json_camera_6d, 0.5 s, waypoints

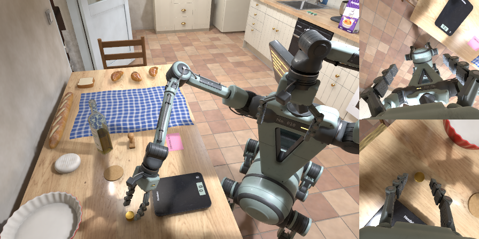R -169 322 829, -38 88 27, -65 -46 60, 62. L 289 31 646, 0 79 61, -83 -34 44, 116. Camera 1579, 0 -79 -61
{"right": {"position": [-0.169, 0.322, 0.829], "rotation": [-0.652, -0.053, -0.756, -0.655, -0.464, 0.597], "gripper": 0.062}, "left": {"position": [0.289, 0.031, 0.646], "rotation": [-0.556, 0.509, -0.657, -0.831, -0.344, 0.436], "gripper": 0.116}}

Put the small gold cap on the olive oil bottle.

{"right": {"position": [-0.178, 0.343, 0.835], "rotation": [-0.651, -0.054, -0.757, -0.655, -0.464, 0.597], "gripper": 0.062}, "left": {"position": [0.289, 0.031, 0.646], "rotation": [-0.556, 0.509, -0.657, -0.831, -0.344, 0.436], "gripper": 0.116}}
